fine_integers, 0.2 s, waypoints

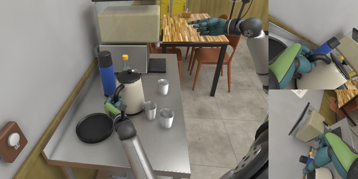R 530 -265 1269, 71 70 -6, 69 -71 -17, 72, tips 15 -12 123, 15 106 124, 6 44 74, -10 40 66, -21 39 60. L 657 89 993, 54 -84 -6, -84 -54 -1, 0, tips 16 -44 122, 23 -54 124, 6 -46 123, -10 -40 60, -21 -40 55. Camera 85 456 1515, 63 -51 -58, -66 -75 -5
53035,-26458,126853,-18259,-5745,-16096,7187,1510,-1230,12298,1533,10553,12376,599,4359,7425,-974,4004,6618,-2117,3927,5980,65725,8891,99314,16693,-9220,15829,0,1624,-4426,12191,2250,-5360,12364,560,-4608,12277,-989,-4044,5997,-2104,-4013,5458

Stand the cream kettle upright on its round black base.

52987,-26455,126876,-18255,-5751,-16101,7160,1492,-1200,12307,1557,10563,12422,601,4358,7414,-976,4003,6646,-2151,3915,5936,65687,8871,102919,15658,-8705,16612,0,1824,-7426,10491,1950,-3760,11664,456,-3306,11536,-998,-4221,5628,-2129,-4100,5186
